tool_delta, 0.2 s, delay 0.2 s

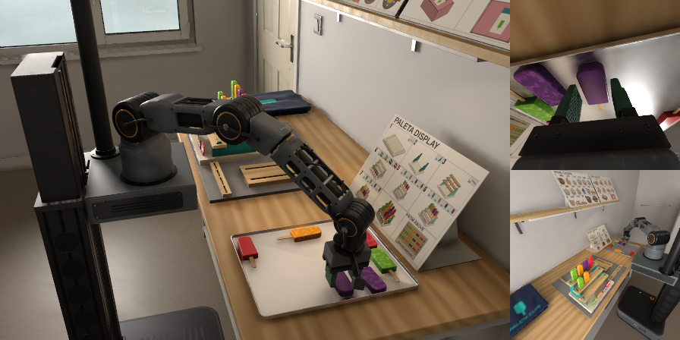R 200 741 893, -4 98 17, -97 0 -25, 49. Base. Camera 775, -1 45 89, 100 1 0

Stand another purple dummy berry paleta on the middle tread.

R502500510 B500500500
